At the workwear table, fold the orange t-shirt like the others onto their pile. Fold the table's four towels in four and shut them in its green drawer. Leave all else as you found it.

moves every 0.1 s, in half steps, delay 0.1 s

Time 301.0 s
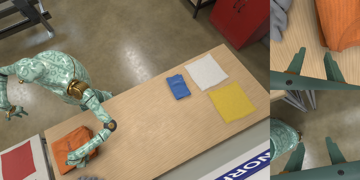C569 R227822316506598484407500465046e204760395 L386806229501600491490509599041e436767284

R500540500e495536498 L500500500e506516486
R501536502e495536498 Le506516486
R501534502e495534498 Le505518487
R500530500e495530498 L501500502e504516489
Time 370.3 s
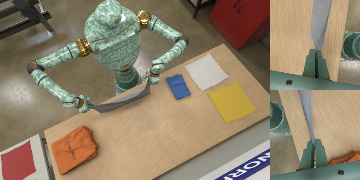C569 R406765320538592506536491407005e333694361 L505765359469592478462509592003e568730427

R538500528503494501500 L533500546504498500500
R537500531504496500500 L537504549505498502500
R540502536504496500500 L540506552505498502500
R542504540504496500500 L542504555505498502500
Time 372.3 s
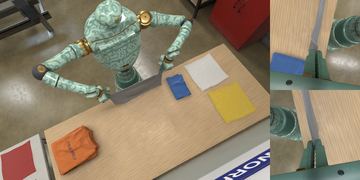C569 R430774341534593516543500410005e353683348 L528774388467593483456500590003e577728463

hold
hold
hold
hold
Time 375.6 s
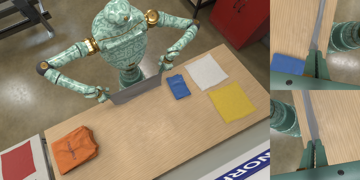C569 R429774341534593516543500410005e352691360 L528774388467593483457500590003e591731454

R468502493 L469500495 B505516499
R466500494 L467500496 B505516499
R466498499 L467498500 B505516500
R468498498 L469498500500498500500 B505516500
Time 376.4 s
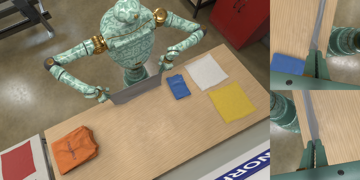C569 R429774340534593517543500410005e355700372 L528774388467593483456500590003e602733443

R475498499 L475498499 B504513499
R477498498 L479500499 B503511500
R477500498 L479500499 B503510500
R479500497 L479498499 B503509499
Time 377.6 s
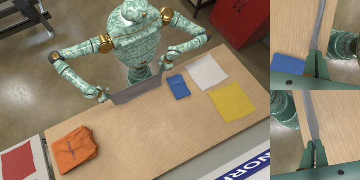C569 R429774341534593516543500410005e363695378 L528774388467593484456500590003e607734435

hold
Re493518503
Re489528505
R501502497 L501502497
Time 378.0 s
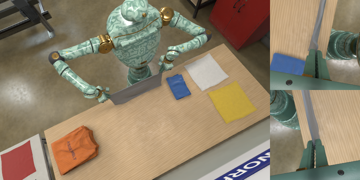C569 R430774341534593516543500410005e362698379 L528774388466593484457500590003e607734435

R508510489e497538490 L506510490
R514514482e498556486 L510516484
R517516481 L512516479
R516516479 L512516479
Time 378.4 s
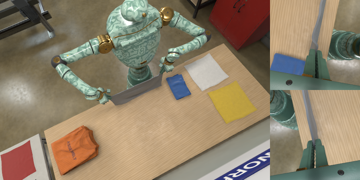C569 R432777337534593517543500410005e362709376 L530777385466593484457500590003e607736435

R515520475 L513520476
R515522471 L515522471
R517522470 L517522470
R516524468498500501500 L517524467
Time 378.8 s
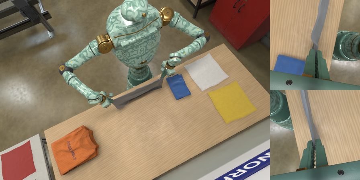C569 R435782331534593517543500410005e365729373 L533782379467593484457500590003e606739435

R518528464496500500500 L518528464497500499500
R519532462495500498500 L519532462496500497500
R520534459495500498500 L519534462495500498500
R519532462 L519532462495500498500
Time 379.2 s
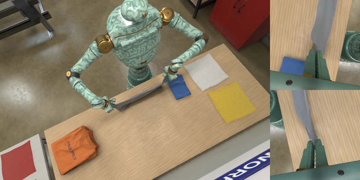C569 R439789323535593514543498410005e372741369 L537789370467593482457502590003e603742434

R517528467496500500500 L517528467
R513526472495500498500 L515524471497498499500
R512526474 L514524473496498497500
R512524474497500499500 L512526474496500497500
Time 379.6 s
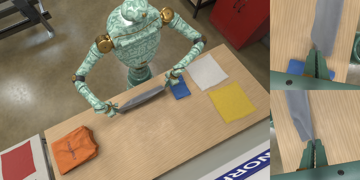C569 R443795316536593513544495410005e378748366 L540795363469593480456505590003e601746432

R513524472496500500500 L512526474497500499500
R515528471495502498500 L516528472496500500500
R517534470 L517532470495500498500
R516538468495500498500 L517536467
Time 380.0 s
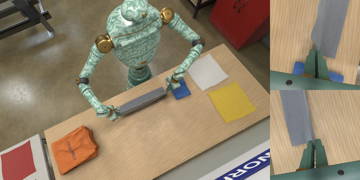C569 R446801310537592510543493410005e384753364 L543802357469592478457507590003e599749431

R517538465495500498500 L518538464496500497500
R514532469495500498500 L515534471495500498500
R507516483 L508518485
hold
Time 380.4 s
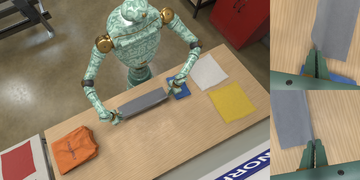C569 R449808304538592508544490411005e391757362 L546808351470592475457510590003e596752429

hold
hold
R500500500
hold
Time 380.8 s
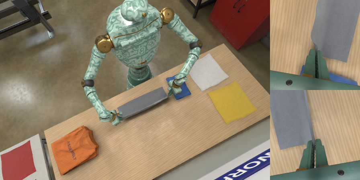C569 R449808304538592508543489410005e391757362 L546808351470592475457510590003e596752429

hold
R501498502 L500498500
hold
hold
hold
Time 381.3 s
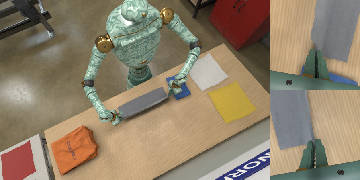C569 R449808304538592508543489410005e391757362 L546808351470592475457510590003e596752429

hold
hold
R499520507486500494500 L499520507487500491500
R496538515473500486500e465534557 L497538517473500486500
R490536529471500485500e454532571 L488534530469500486500
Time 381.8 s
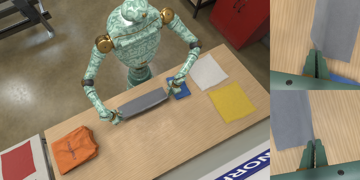C569 R449812305542591499542479412005e387761368 L546813352475591467458520588003e596755433

R485526538472500487500e451520573 L485524538472500487500
R482522540474500488500 L482522540474500488500
R482522540476500487500 L481522538474500488500
R484524536480500490500 L483522535478500491500
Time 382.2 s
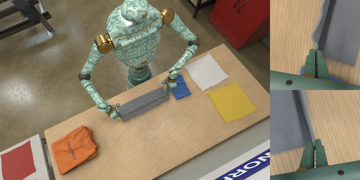C569 R445817313551584481539458418005e377764383 L542818360483585449461541582003e596762445

R486526536483500493500 L485524534483500493500
R487526533486500494500 L488526530486500494500
R485528534486500494500 L488528530486502494500
R485528534486500494500 L485526529485502492500
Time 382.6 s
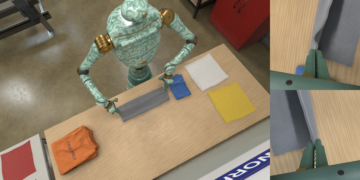C569 R442823321555578472537447424005e373766396 L539824367487579440463552577003e594768454

R485528534486502494500e500516560 L486526531485500492500
R486532531488502493500e506518559 L486530531486500494500
R486536531488500494500e508518554 L488536530486500494500
R486540531488500494500 L489540528486500494500
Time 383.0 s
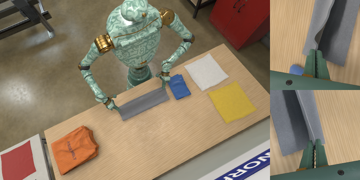C569 R439830328559573464533438429005e374770408 L536830374491573432467562571003e590773462

R485540529488500494500 L489538528487500495500
R489536523489502496500 L491534522489500496500
R493536517492502497500 L493532517492500497500
R493534512494500496500 L495532513494500496500
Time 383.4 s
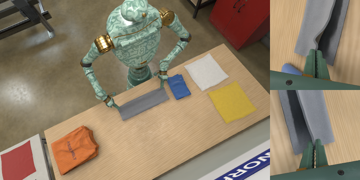C569 R436839333561568458531431434005e376772416 L534838379493568427469568566003e586777468

R494530512494500496500 L496530511494500496500
R497518508 L496518506
R497506504
L501500502
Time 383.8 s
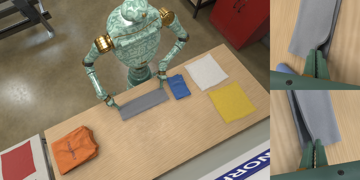C569 R435843334562565456529429436005e378774418 L534843380494566425470570564003e583779470

hold
hold
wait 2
L503500501
hold
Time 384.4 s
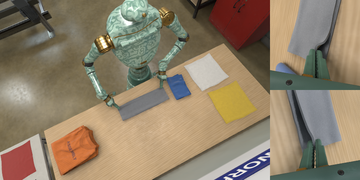C569 R435843334562565456530429436005e378774418 L534843380494566425470570564003e583779471

hold
hold
R500500500500500500503 L500498500499500498510
L500498500499500498505
R500498500500500500505
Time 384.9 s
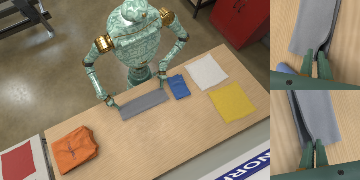C569 R435843334562565456530429436006e378774418 L534843380494566425470571564010e583779471

hold
R500498500 L500498500500500500505
hold
hold
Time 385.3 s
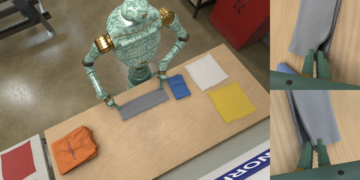C569 R435843334562565456530429436011e378774418 L534842380494566425470571564010e583779471

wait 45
R500498500500500500505 L500498500500500500506
hold
hold
hold
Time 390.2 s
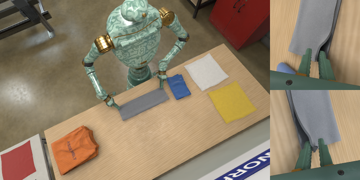C569 R435842334562565456530429436016e378774418 L534842380494566425470571564016e583778471

R497498504 L500498504
R485496510 L502496517
R474494515 L503494530
R471494518 L504494536
R469490519500500500503 L504488536501500502503
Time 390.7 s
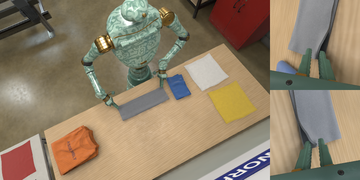C569 R432842336562566456530429436016e375771421 L535841385494566425470571564016e585777475

R470476521503500501500 L504476536504500503500
R471462523505500502500 L502464537505500502500
R469458524506500504500 L500458538505500502500
R475464521505498502500 L500462533505500502500
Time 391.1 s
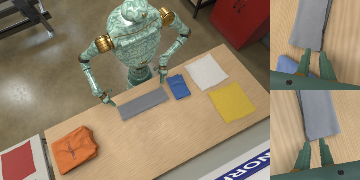C569 R425836341561567458530431434019e368763424 L535836393493568427469568566019e589773481

R486480511 L500480518
R496494502 L500494504
hold
hold
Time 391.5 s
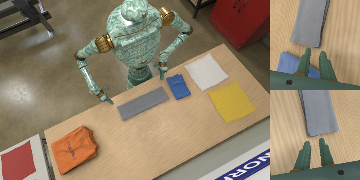C569 R422832343561568460531433433019e366760425 L535832396493569428469567568019e590771482

R503494496512512501504e493492490 L512490501508492507504
R504488489521522503507 L522482505516486515506
R505484487524524504500 L525480506519484515500
R506486488524524504503 L525478506519484515503
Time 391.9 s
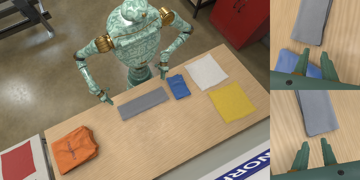C569 R423830342556573461525440424026e364758421 L538829397493574433460559570025e593768482

R506486488525526501500 L525476506519482515500
R505484487525526501503 L526478508519482515503
R505484487525524501500 L523478507519484515500
R506486488524526504504 L525478506519484515500
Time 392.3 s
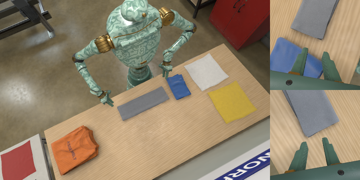C569 R424827339547581466510456411032e364758416 L544824398491581443445544571031e598763481

R504486489524526504500 L523478507519484515500
R504484489525526501503 L523478507519482515505
R506484488525524501500 L523476507519482517500
R506484490525524501503 L523476507519484517503
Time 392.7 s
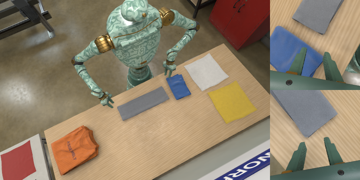C569 R425824337540588473493474404039e364757408 L549819400488587453431527567036e602758480

R506484490525524501500 L523476507519484515500
R506484490526524503503 L523476507519484515503
R506484490526524503500 L523478507520484515500
R506486490523526502500e507492459 L525478506520484513500
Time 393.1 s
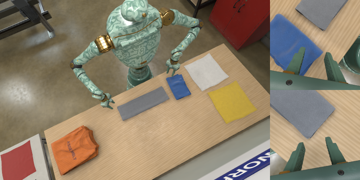C569 R426821334534593483476492403045e364753397 L554814401482591464421508561042e606751478

R509494487520526504500 L529478506514486506500
R513504485516528506500 L531482505511488499500
R514508482513528505500 L534484506511490495500
R514508482513528505500 L534484506511490495500
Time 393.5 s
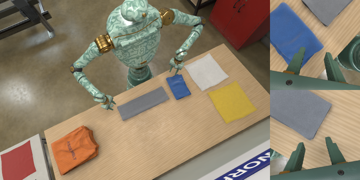C569 R429821331529595491456504410045e367755389 L560810402482594472415500553042e609746478

R515508484513528505500 L534484506511490495500
R517508485512528506500 L534484506511490495500
R516510483512528507500 L534484506509492496500
R515508484514528506500 L534484506509492496500
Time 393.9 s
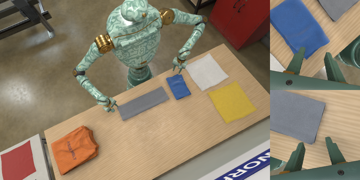C569 R432823328523597495438510422045e373759383 L568806403488597478411499546042e611743478

R515508484513528505500 L534484506511490495500
R515508484512528506500 L534484506511490495500
R515510486512528507500 L533482504510490493500
R515508486512528507500 L534482506510490493500
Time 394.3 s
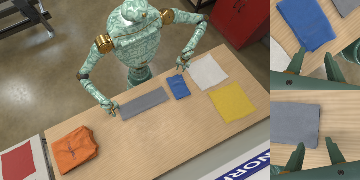C569 R435825324518598500422514439045e379762377 L575803405492599485408499540042e612739477

R516508483513528505500 L534484506511490495500
R515508484512526506500 L531484505509490496500
R509504491508516503500 L518490505505494497500
L505496502
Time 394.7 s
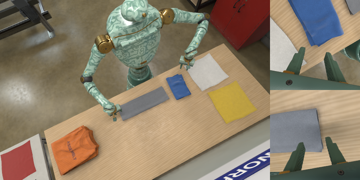C569 R439827321514599507411516456045e386764373 L582799406497600491406500533042e613737477

hold
hold
L500500500
hold
R501510502
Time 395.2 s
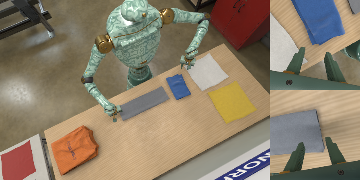C569 R439827321514599507411516457045e386764373 L582799406497600492405500533042e613737477

R504528505
R509542505
R511546504e523528511
R508544503
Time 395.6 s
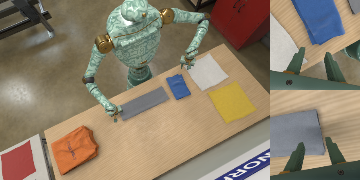C569 R440833321514599507411516457045e389768374 L582799406497600492405500533042e613737477

R509544505
R506540504
R503534501
R500530500
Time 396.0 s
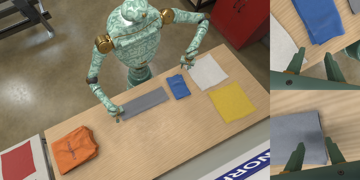C569 R441843322515599507411516457045e393772376 L582799406497600492405500533042e613737477

R500528500
R500522500
hold
hold
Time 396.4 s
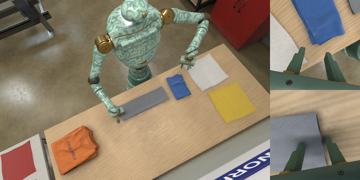C569 R441848322515599507411516457045e395773376 L582799406497600492405500533042e613737477

hold
R501500502500500500495
R504500503501500497490
R506500504502500495500
